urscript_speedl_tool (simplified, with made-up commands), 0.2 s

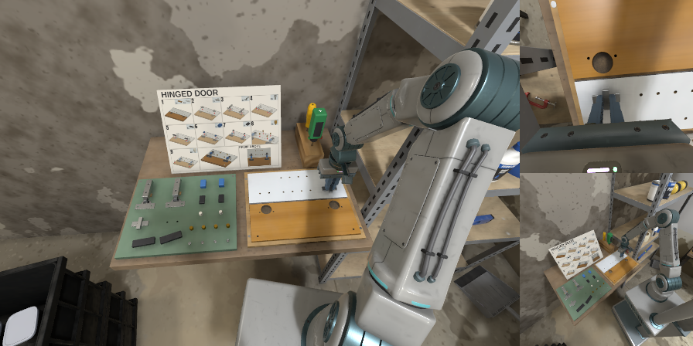R 245 664 492, 0 100 0, -100 0 -7, 11. Base. Camera 686, 0 77 64, 100 0 0

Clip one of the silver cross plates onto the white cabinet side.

speedl(in_tool([0.000, 0.000, 0.028, 0.00, 0.00, 0.00]), a=5)
rq_move(255)
set_base([0.000, 0.000, 0.00])
